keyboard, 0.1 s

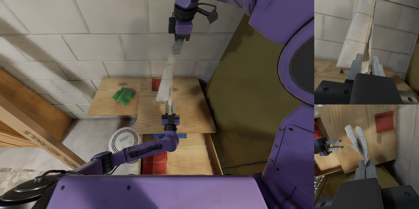R 84 227 449, -1 98 21, 0 -21 98, 6. L 75 489 356, 3 -27 96, 100 0 -3, 24. Base. Head 0 54. Camera 1531, 0 81 58, 100 0 0

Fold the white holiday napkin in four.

R> x2 L> d4 i1 q1
